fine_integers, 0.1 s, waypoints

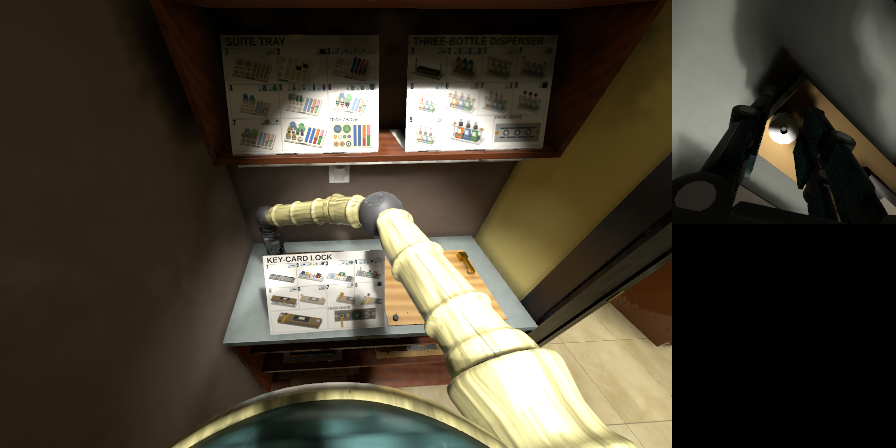R 823 231 66, 0 0 -100, 45 -89 0, 32. Base. Camera 135 -4 842, 76 -3 -65, -5 -100 0
82322,23064,6583,30524,7254,-32,3223,0,0,0

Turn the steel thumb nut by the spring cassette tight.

82241,23077,6557,29811,10018,-22,3225,19,2,2
